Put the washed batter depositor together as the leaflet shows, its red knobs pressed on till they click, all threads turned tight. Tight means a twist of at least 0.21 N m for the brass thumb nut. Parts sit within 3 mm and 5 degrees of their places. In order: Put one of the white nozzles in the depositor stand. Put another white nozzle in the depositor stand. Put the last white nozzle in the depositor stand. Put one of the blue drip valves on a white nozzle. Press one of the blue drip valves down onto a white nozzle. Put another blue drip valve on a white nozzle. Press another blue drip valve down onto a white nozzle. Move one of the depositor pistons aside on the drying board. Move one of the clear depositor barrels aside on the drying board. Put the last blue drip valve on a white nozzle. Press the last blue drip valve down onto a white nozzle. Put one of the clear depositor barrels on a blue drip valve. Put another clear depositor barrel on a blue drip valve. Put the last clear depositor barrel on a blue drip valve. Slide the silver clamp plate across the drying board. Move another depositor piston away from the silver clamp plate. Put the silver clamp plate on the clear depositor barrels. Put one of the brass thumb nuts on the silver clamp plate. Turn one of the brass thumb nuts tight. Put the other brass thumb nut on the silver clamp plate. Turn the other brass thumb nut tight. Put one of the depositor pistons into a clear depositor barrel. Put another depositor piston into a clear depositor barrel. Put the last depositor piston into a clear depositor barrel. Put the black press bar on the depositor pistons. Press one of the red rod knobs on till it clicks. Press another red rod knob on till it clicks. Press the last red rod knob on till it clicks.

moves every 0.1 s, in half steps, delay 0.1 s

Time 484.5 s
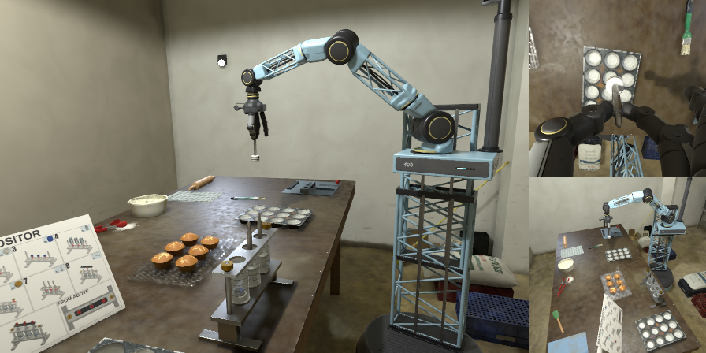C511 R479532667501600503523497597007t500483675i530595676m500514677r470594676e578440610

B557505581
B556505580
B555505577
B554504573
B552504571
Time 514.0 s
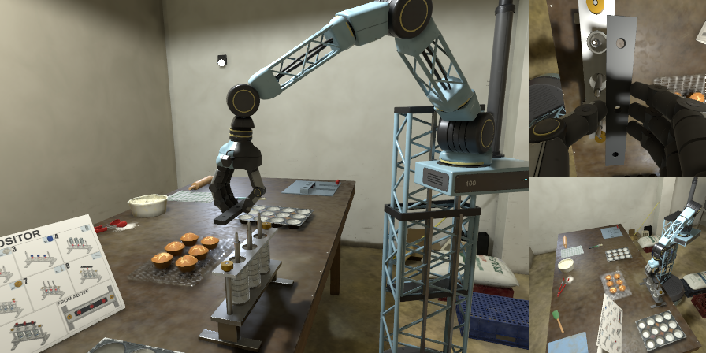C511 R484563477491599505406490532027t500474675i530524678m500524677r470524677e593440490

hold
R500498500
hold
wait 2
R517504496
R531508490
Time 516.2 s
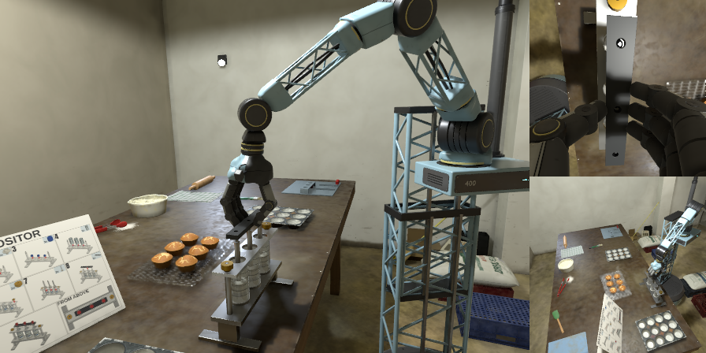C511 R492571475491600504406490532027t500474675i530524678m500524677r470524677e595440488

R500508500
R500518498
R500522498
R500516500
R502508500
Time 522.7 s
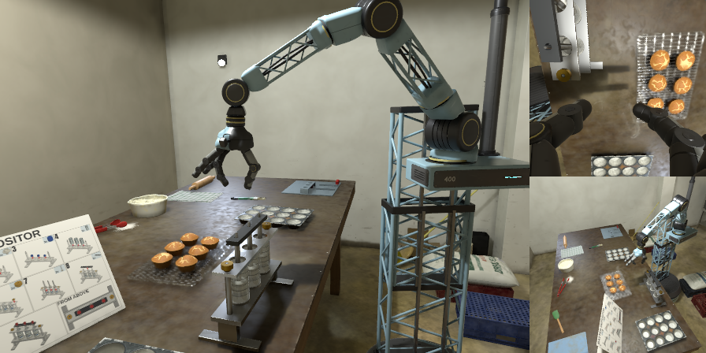C511 R476555527493600505407492535054t500454676i530624657m500530678r470625657e585435525

R501500504t500512500 B449503436
Rt500503499i500499502m500492498r500499500 B445503433
Rt500501500i500500501m500499500r500500499 B442504429
Rt500502500r500501499 B439504424
Rt500504499i500499501m500496499r500501500 B438505423
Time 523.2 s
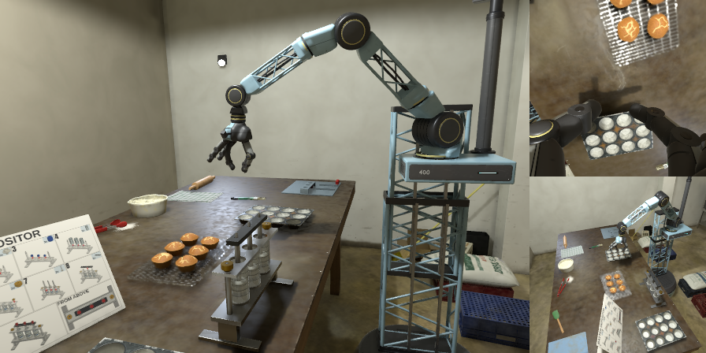C511 R473555603494600506418492557037t500465675i530625657m500526677r470623658e578435574

R502498500t500512497i500496503m500483495r500496504 B437505421
Rt500501501i500501499m500503501r500499500 B436505421
Rt500499501i500503497m500508502r500501499 B435505422
Ri500505496 B436505422
Ri500505496r500503497 B437505423
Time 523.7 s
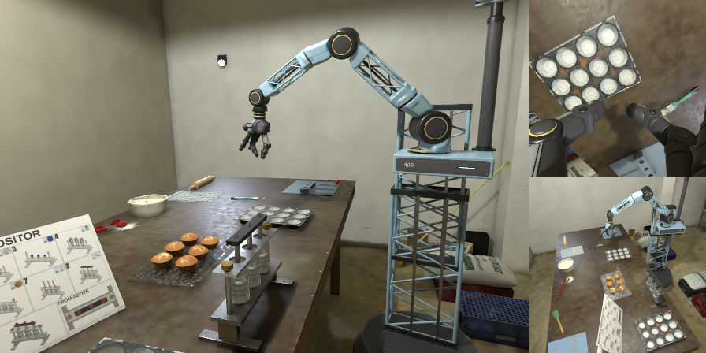C511 R493555692497600507438492578031t500470675i530621661m500525677r470620661e585435634

Ri500503497r500504496 B439505425
B441505427
Ri500502498r500503497 B444504431
Rr500503497 B447504436
B451503440
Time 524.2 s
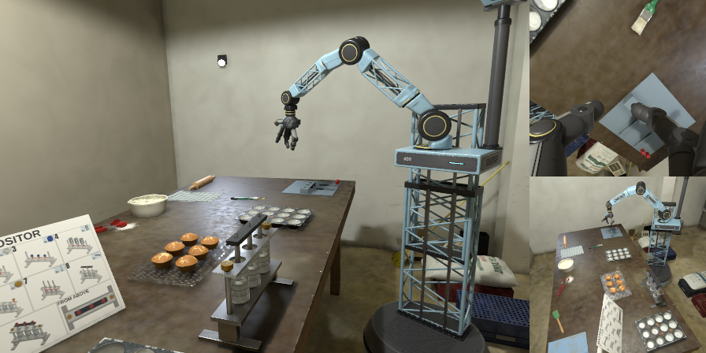C511 R537555768498600508462492592036t500469675i530622659m500529678r470621660e609435686

Rr500503497 B455503445
R499500496 B460503451
Rr500503497 B465502457
Rr500503497 B470502466
R497498495r500503497 B475501473
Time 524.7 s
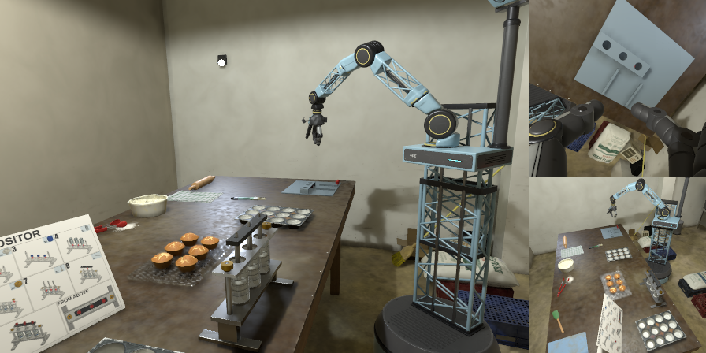C511 R581555813500600508482492598036t500469675i530623659m500529678r470619662e634435719

Rr500507494 B481501480
R497500497 B487501486
R495500497r500508493 B493501492
R497500497r500503497
hold
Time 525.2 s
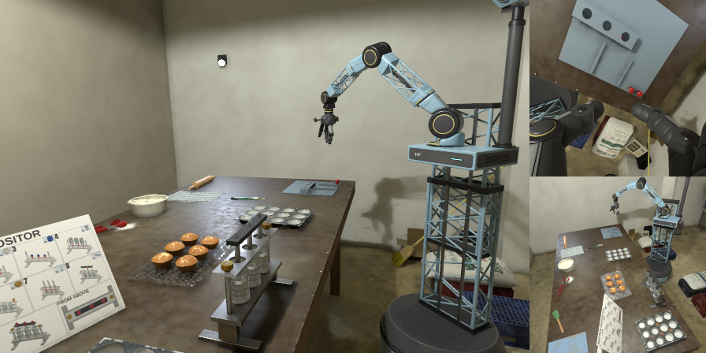C511 R598555827500600508489492599036t500469675i530623659m500529678r470624658e646435729

hold
hold
hold
hold
hold
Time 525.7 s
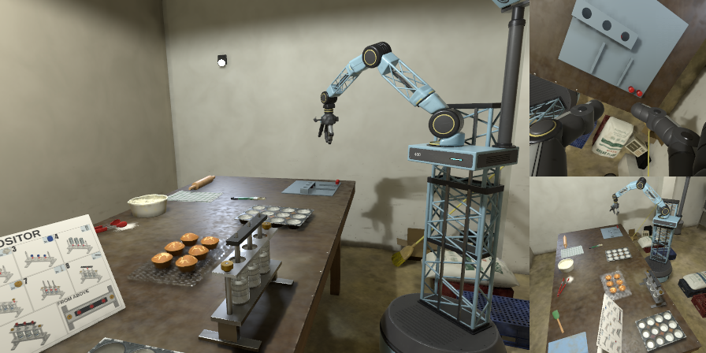C511 R598555827501600508489492599036t500469675i530623659m500529678r470625657e646435729

R507516508500496500500 B500500500
R513536515498490500500
R519558525498486500500
R524570532498482500500
R529582535496480499500
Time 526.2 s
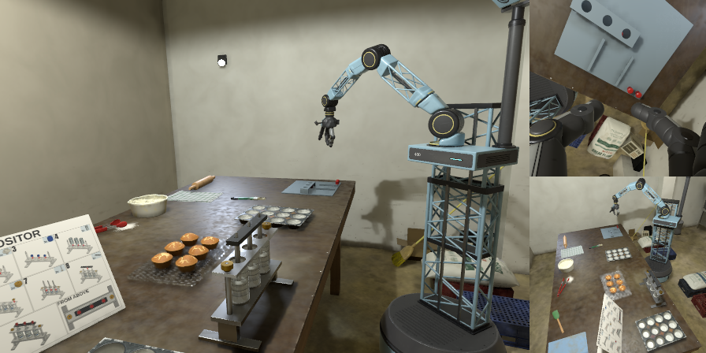C511 R601562830501600507483493598036t500469675i530623659m500529678r470625657e645438733

R532588540496478499500
R532594542498476500500
R532594540498476502500
R533592538496476501500
R532592540496476499500
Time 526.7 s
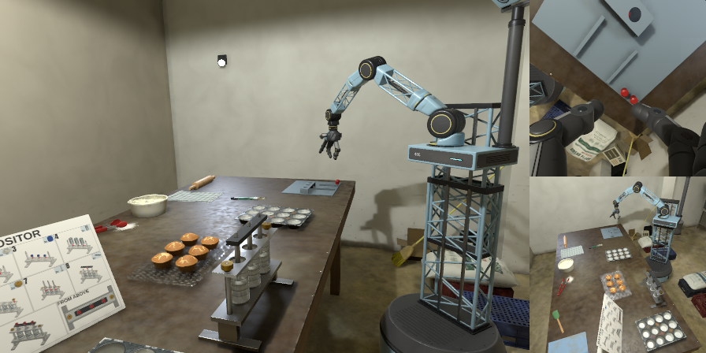C511 R609586840500600504463497593036t500469675i530623659m500529678r470625657e646451749

R532594542498476500500
R529592537498478500500
R528580533500482500500
R519570525500486502500
R512554513500492502500
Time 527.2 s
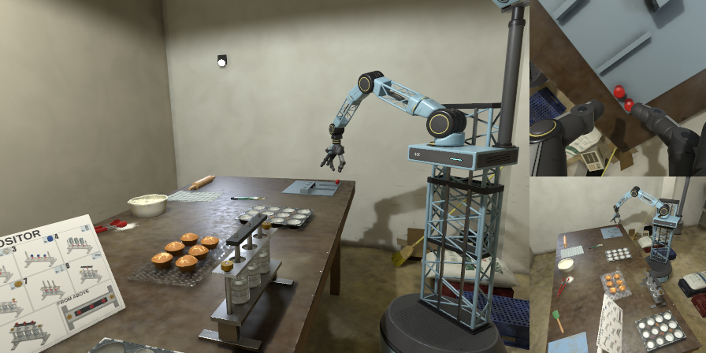C511 R617610850501600500444500583036t500469675i530623659m500529678r470625657e649468765

R505538505
R500518500
hold
hold
hold
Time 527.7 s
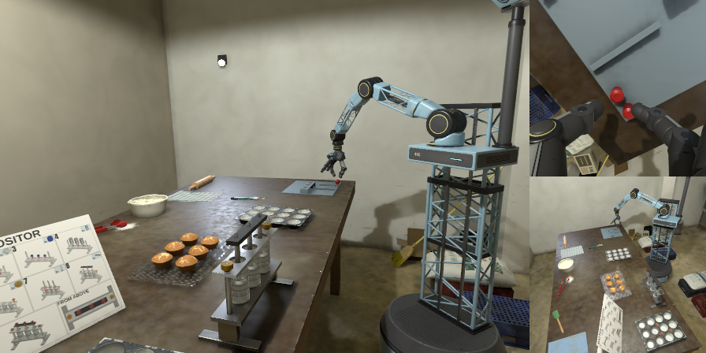C511 R618619852500600500441500581036t500469675i530623659m500529678r470625657e650475769

R500514498
R500528498
R502540500
R500540502500498500500
R500538498
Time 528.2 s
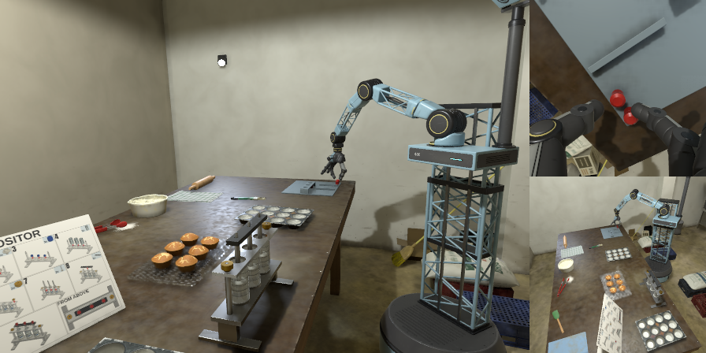C511 R618624852500600500441500581036t500469675i530623659m500529678r470625657e650478770

R500526500
R502514498
hold
hold
hold
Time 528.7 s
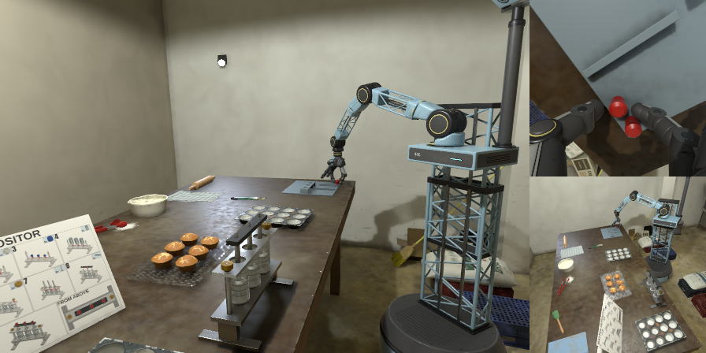C511 R618630852500600500441500581036t500469675i530623659m500529678r470625657e649482772

R498500500t500503500i500502498m500497500
Rt500506500m500494500
R498500500t500509500m500491500
Rt500504500i500502498m500497500
Rt500510497i500501499m500485495r500497503
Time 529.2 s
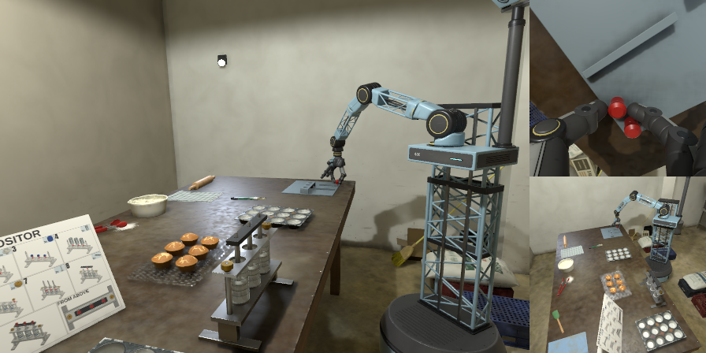C511 R618630852500600500441500581023t500476676i530622659m500522678r470625657e649483772

Rt500523491i500498502m500465483r500493506
Rt500535481i500495504m500449467r500493506
Rt500537479i500492506m500447463r500492506
Rt500538479i500492506m500447463r500492506
Rt500536480i500495503m500446463r500492506
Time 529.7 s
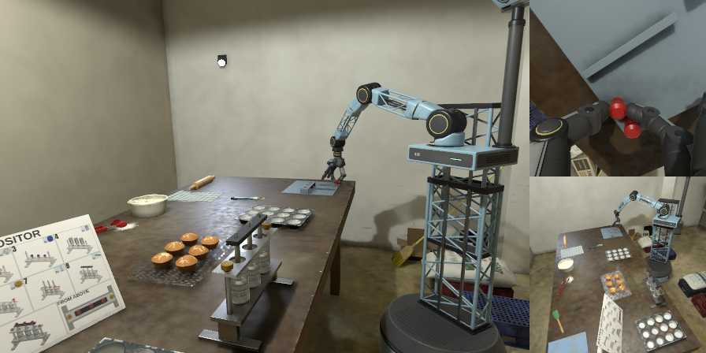C511 R618630852500600500441500581017t500479674i530612667m500519677r470616664e649482772

Ri500499501r500492505
R500496500i500501499r500492505
R502478498r500492505
R503456497i500502499r500492505
R502432490
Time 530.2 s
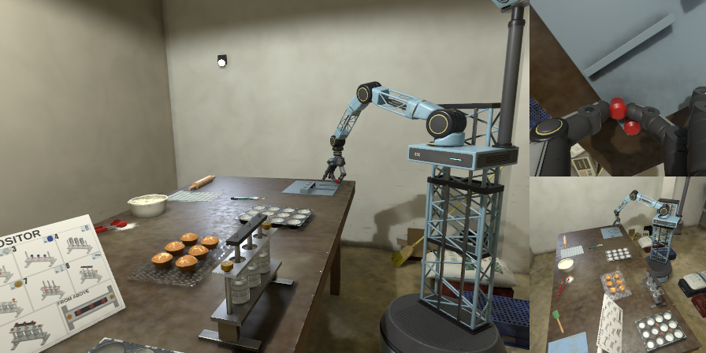C511 R618626852500600500441500581017t500479674i530605672m500519677r470603673e650479771

R499416484500498500500
R498404471500496500500
R498398463500494498500
R499396457498494498500
R499396455498494500500
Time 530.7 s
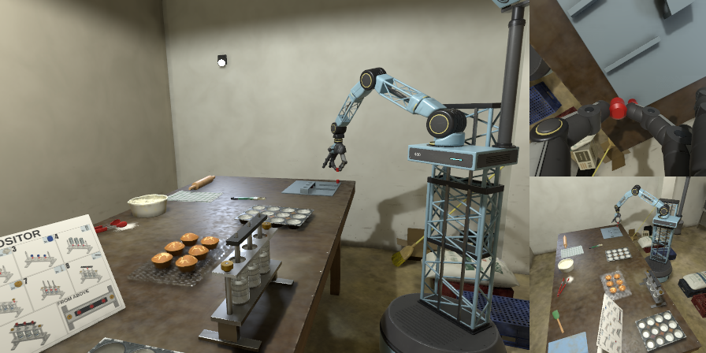C511 R618603845500600501438499579017t500479674i530608670m500519677r470599675e651463763

R499396457498494500500
R497396456498494500500
R495396454498494498500
R497396456
R497396456498496500500
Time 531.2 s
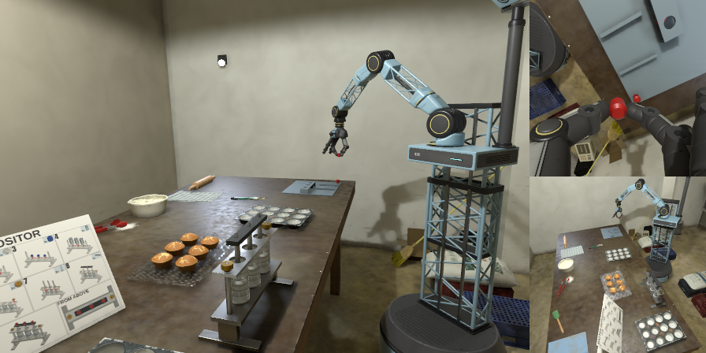C511 R618576833500600501434499575017t500479674i530608670m500519677r470599675e656441748

R499398459498494500500
R500408463498494500500
R499422467498496498500
R499442475498496498500
R497460483
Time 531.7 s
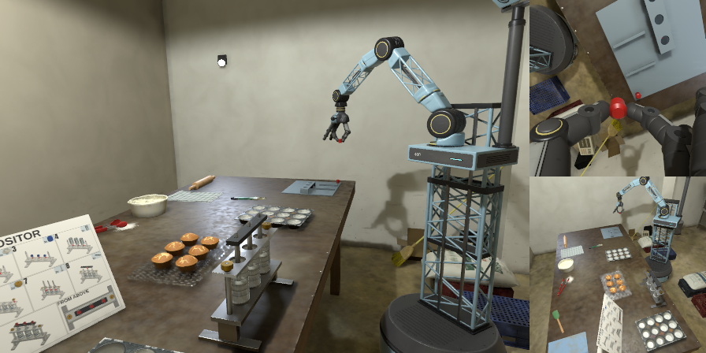C511 R617552824500600501431500572017t500479674i530608670m500519677r470599675e663427734

R498478491
hold
hold
hold
hold
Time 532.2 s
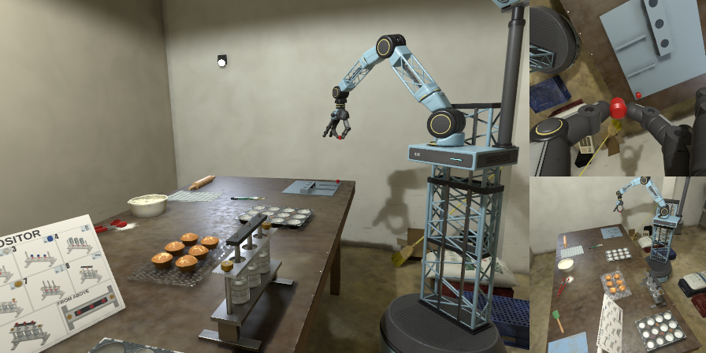C511 R617548822501600500430500572017t500479674i530608670m500519677r470599675e664424731

B503500504
B509500511
B516500518
B522500525
R497500495 B528501532
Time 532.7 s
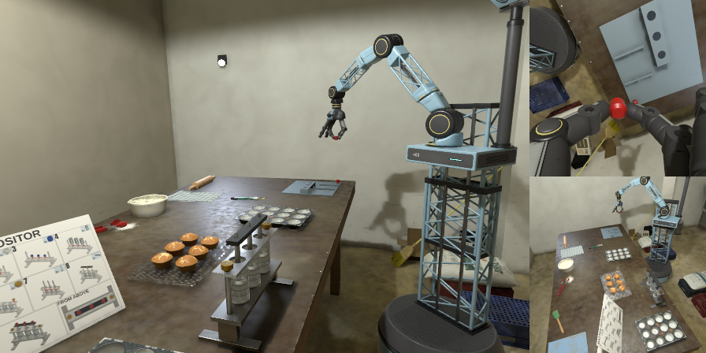C511 R607548815500600500428500569017t500479674i530608670m500519677r470599675e660424728

B533501539
B539501544
B545502551
B550503558
R497498495 B553503563
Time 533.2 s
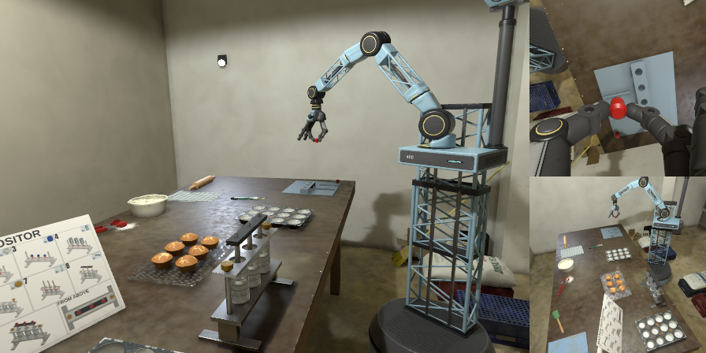C511 R569548782500600500417500556017t500479674i530608670m500519677r470599675e637424707

B557503566
B560504571
R498500498 B563504575
B565505577
B567505578
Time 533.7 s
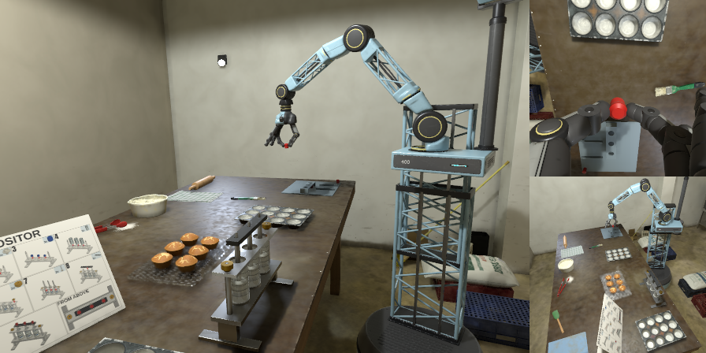C511 R521548719501600500405501533017t500479674i530608670m500519677r470599675e608424665

B568505579
B568505578
R502498498500498502500 B567505579
B566505578
B565505576
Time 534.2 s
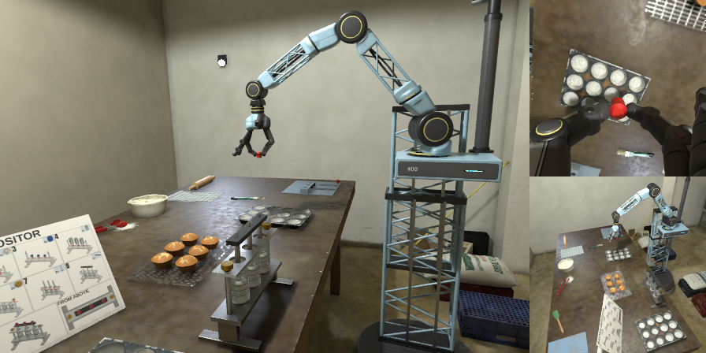C511 R490548636500600500400500503017t500479674i530608670m500519677r470599675e588424609

B563505572
B559504568
B556504564
B552504561
R502500502 B547503556
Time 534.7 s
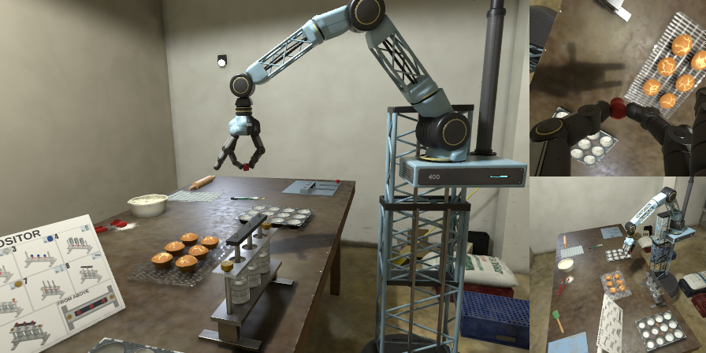C511 R483548557500600500403500476017t500479674i530608670m500519677r470599675e585424556

B542503548
B537502542
B532502535
B526502528
B520501520
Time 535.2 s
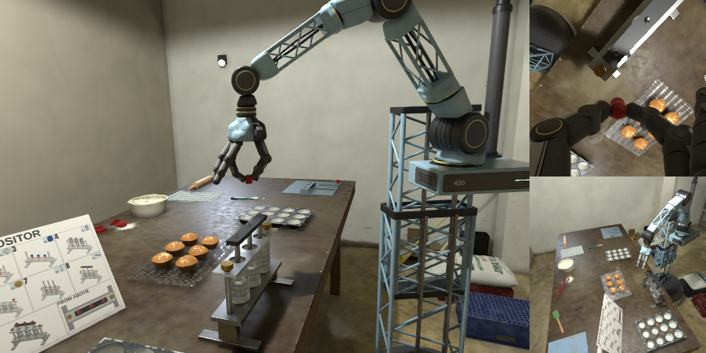C511 R491548505500600500408500460017t500479674i530608670m500519677r470599675e592424520

R499498506500502500500 B513501512
R498498508 B506501506
R499500504
hold
hold
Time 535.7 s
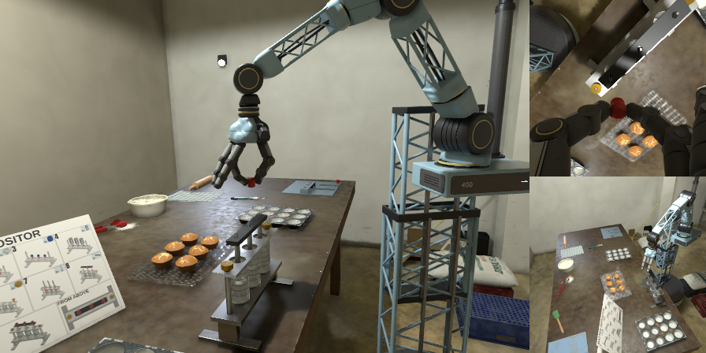C511 R493548497500600500409500458017t500479674i530608670m500519677r470599675e594424511

hold
hold
hold
hold
R509512498 B500500500
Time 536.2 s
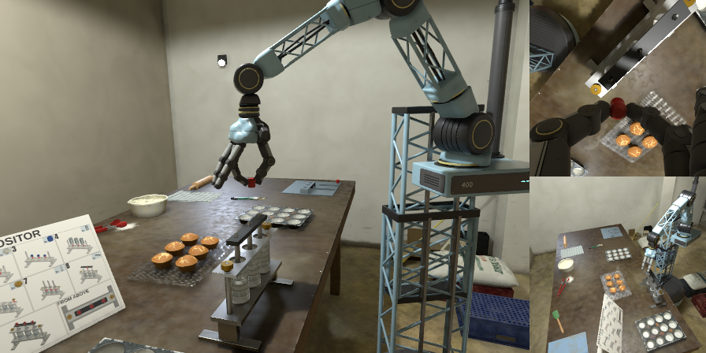C511 R493548496500600500409500458017t500479674i530608670m500519677r470599675e594424511

R519526496500498500500
R524536495
R524540495500496500500
R515538497
R506530499
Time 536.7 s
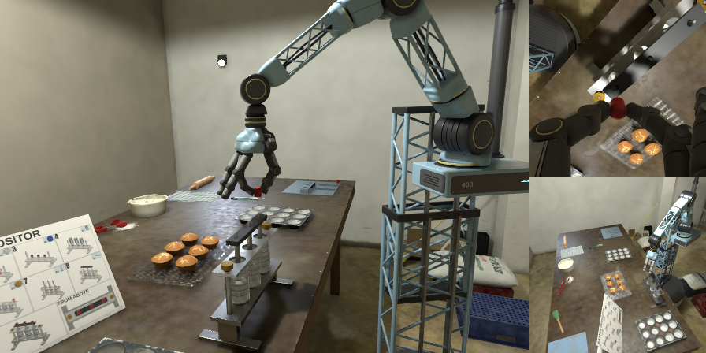C511 R498557495500600500410500456017t500479674i530608670m500519677r470599675e594425510

R502516500
hold
hold
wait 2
R500512500500500502500
R500526500497500505500
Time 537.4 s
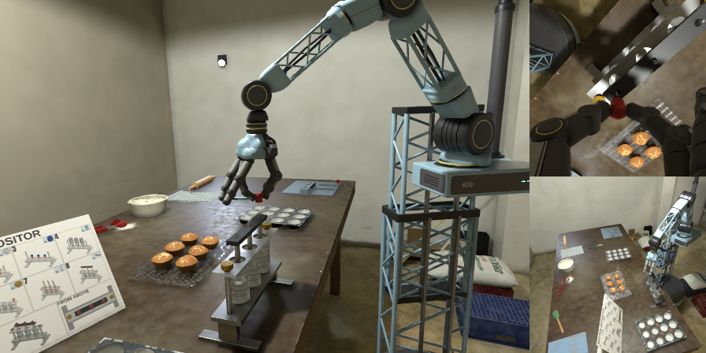C511 R498559495500600500410500456017t500479674i530608670m500519677r470599675e593425510

R500532500496500507500
R500528502497502505500
R502522500
R500516500500500502500
R500514498
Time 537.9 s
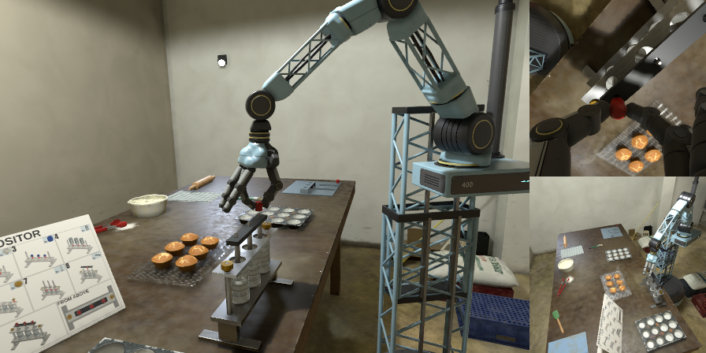C511 R498566495496600498410496457017t500479674i530608670m500519677r470599675e592426510

R502514498
hold
hold
hold
R502508500
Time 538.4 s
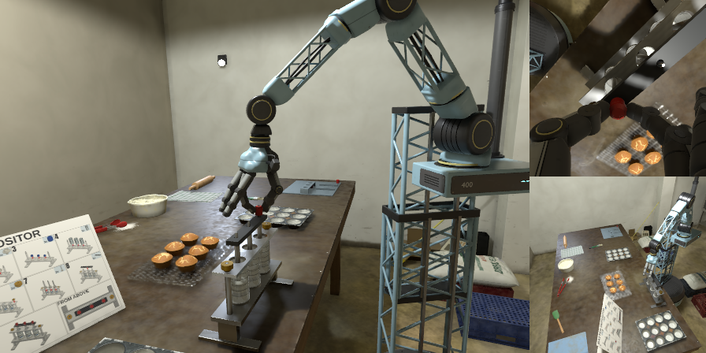C511 R498569495495600498410495456017t500479674i530608670m500519677r470599675e591427509

R500514500
R500518500
R502518498
R504524499
R502528498
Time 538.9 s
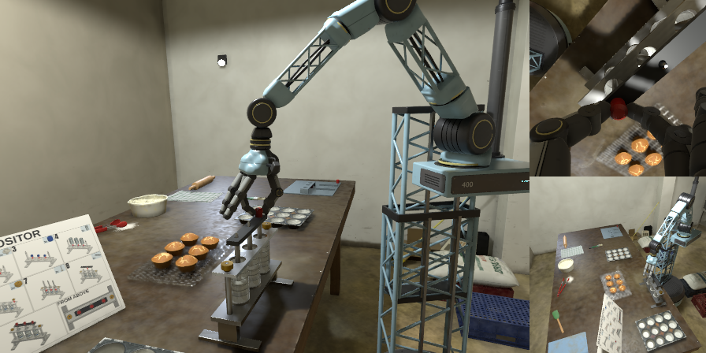C511 R498571495495600498410495456017t500480673i530608670m500520677r470599675e590428509

hold
R502526498
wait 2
R502512500501500496500t500530485i500499500m500450469r500499500
R500498498503500495500t500526489i500498501m500456476r500498501
R497488493503500495500t500521492i500496502m500463482r500496502
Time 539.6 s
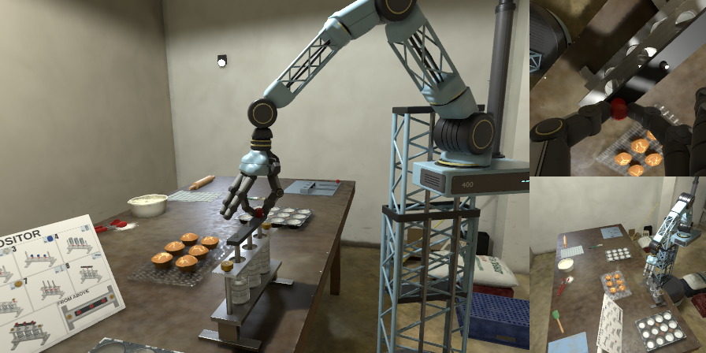C511 R498571495495600498410495456017t500480673i530607671m500520677r470599675e590428509

R498480489t500517494i500493504m500471487r500495502
R499482496t500512496m500480492r500497501
R500490500t500510497m500483494
Rt500509497m500485495r500499500
Rt500509497m500486495
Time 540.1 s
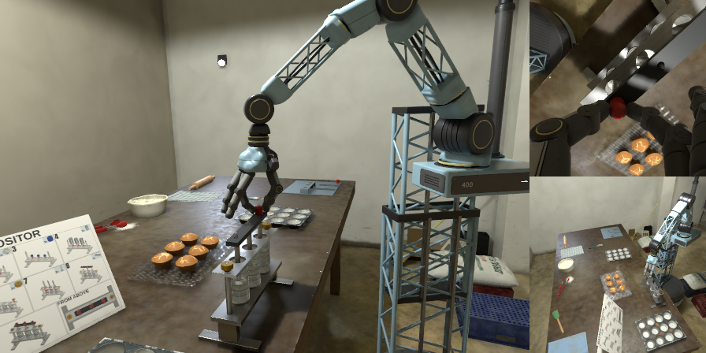C511 R498568494498600499410498456019t500478675i530600675m500520677r470594677e590428508

Rt500508497m500487495
Rt500508498i500500499m500488496r500501499
R502502502t500507498
R503512507i500499500m500489496
R502516509t500508497i500496502
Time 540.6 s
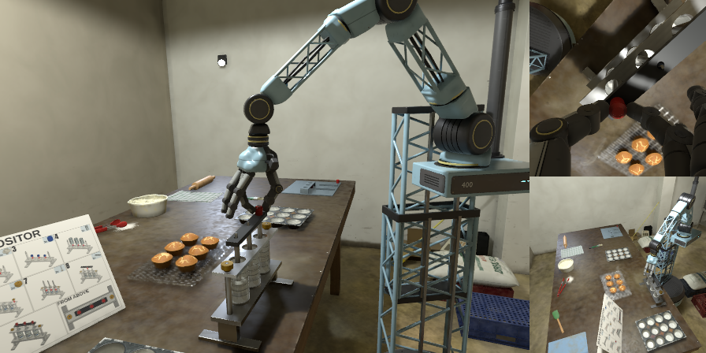C511 R498569494498600499410498456020t500477675i530599674m500520678r470594676e590428508

R501510504i500495502
hold
Rt500507498m500489497
hold
Rt500504499m500494498
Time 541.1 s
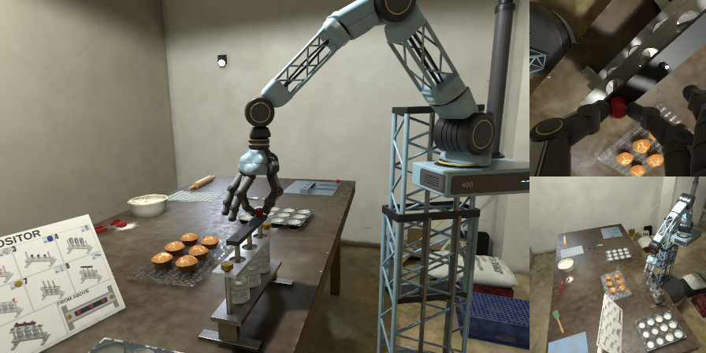C511 R498570495498600499410497456020t500478675i530594676m500521678r470594676e589429508

R502502500t500501500m500499500
Rt500499500m500501500
hold
Rt500499500
Rt500499500m500501500
Rt500495500i500502499m500504500r500502499
Rt500492500i500514493m500507500r500514493
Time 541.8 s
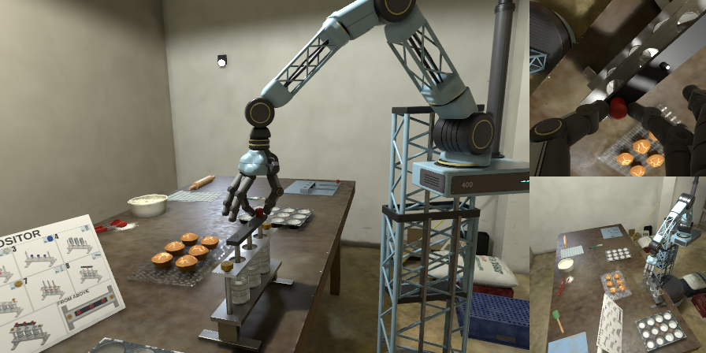C511 R498571495498600499410498456024t500476675i530594676m500523678r470594676e589429508

Rt500494500i500517491r500520489
Ri500516490m500503500r500517490
Ri500516489r500515490
Ri500513490r500511491
Ri500510493r500508493
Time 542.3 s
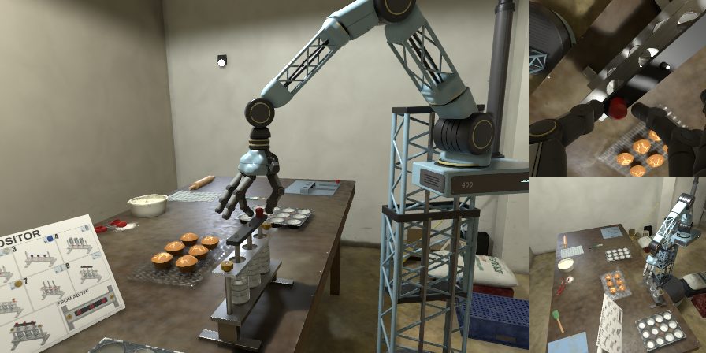C511 R498571495498600499410498456037t500469675i530614665m500529678r470616664e589429508

Ri500505496r500505496
hold
Ri500501499
R500492502
R498476502
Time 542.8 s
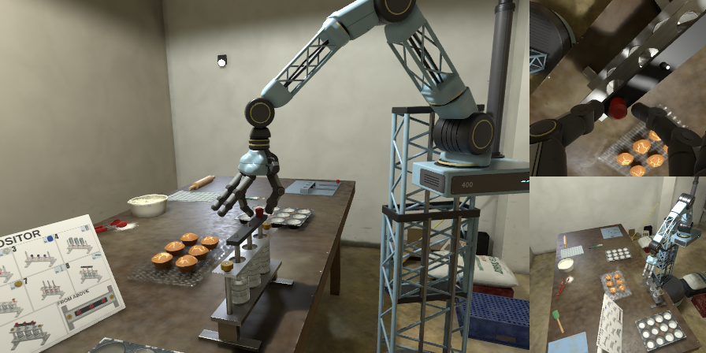C511 R498571495498600499410498456037t500469675i530624657m500529678r470625657e589429508

R494462507
R484456519
R471462533
R458476542
R456490544500498498500
